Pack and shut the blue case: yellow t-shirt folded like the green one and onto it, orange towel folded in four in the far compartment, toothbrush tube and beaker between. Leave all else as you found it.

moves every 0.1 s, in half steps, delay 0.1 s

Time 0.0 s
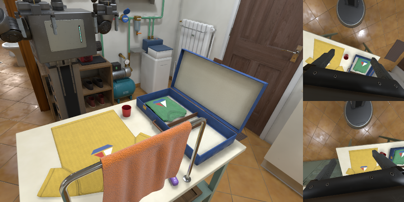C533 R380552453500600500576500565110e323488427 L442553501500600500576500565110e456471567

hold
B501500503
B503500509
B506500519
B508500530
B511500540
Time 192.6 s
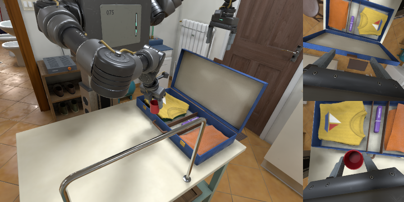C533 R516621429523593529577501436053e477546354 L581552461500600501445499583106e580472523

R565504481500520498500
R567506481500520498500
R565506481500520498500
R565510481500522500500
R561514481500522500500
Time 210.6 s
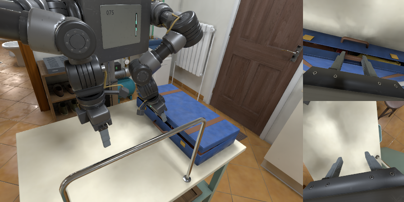C533 R467597348509599506555500417068e405511328 L521633422537589525445500583050e534530424

hold
L500502500
L500504500500500500500
L500510500e502518500
L500512500500500500500e504522502
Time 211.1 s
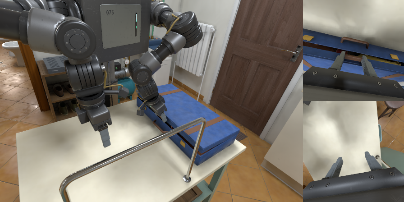C533 R467597348509599506555500417068e405511328 L520633422538589525445500583050e534531424

L500514500500500500500e504526502
L500512500e500520500
L500514500500500498500e500524502
L500512502e500522502
L500512500e498520500
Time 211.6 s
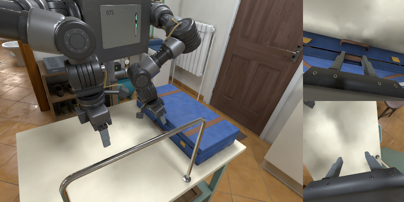C533 R467597348509599506555500417068e405511328 L520637422539588526445500583050e533537424

L500508500500500500500e504514504
Le502510502
hold
hold
R500500500
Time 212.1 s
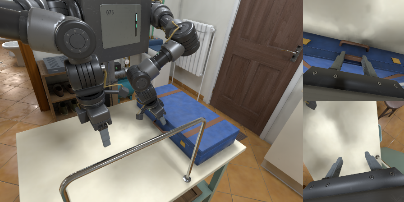C533 R467597348509599506555500417068e405511328 L520637422539588526445500583050e534538425

hold
L500504500500500500540
L500504500500500500540
L500504500500500500540
L500502502500500500540
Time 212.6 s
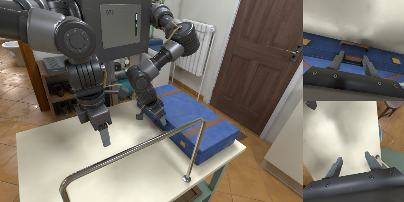C533 R467597348509599506555500417068e405511328 L520638422539588526445500583071e533539425

L498500502500500500529
hold
L500500500
hold
hold
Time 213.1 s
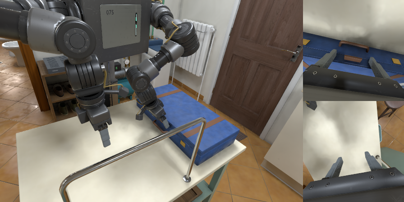C533 R467597349509599506555500417068e405511328 L520638422539588526445500583100e533539425

hold
L496488498498500502500
L490476495496500504500e506470500
L485460489494500506500e502448496
L481448487495500508500e500430496
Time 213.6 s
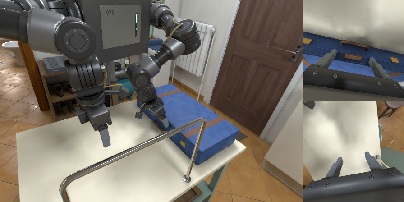C533 R467597348509599506555500417068e405511328 L518633420537590524445500583100e534534424

L483440487495500510500e504416500
L489440491495500510500e508420505
L493438491493500511500
L493440492493500511500
L497438490495500510500
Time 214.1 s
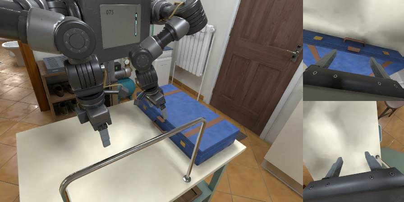C533 R467597348509599506555500417068e405511328 L516619418529594519445500583100e537516426

L499438490495500510500
L499438490495500510500e524442522
L499438490493498509500e516428525
L499440490495500508500e512430525
L503438490495500510500
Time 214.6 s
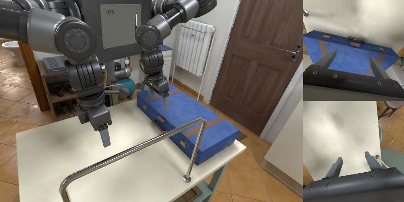C533 R467597348509599506555500417068e405511328 L515603415522597514445500583100e542500432

L503438490495500510500
L507440489495500510500
L505452492495500508500
L506464494
L502480496498500502500
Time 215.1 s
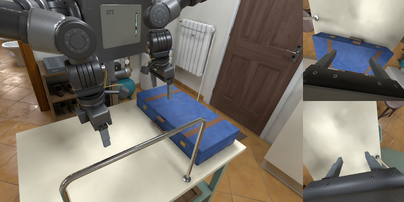C533 R467597349509599506555500417068e405511328 L516590413514599510445500584100e548491439

hold
hold
hold
hold
hold
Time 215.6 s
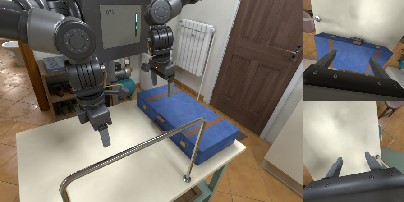C533 R467597348509599506555500417068e405511328 L517589412514599509445500584100e549490439

hold
hold
hold
hold
hold
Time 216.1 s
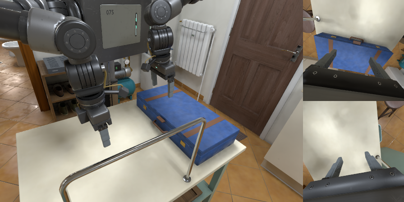C533 R467597348509599506555500417068e405511328 L517589413514599509445500584100e549490439

hold
hold
hold
hold
hold
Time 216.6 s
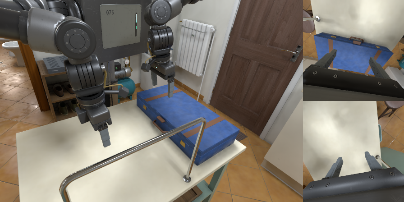C533 R467597348509599506555500417068e405511328 L517589413514599509445500584100e549490439

done
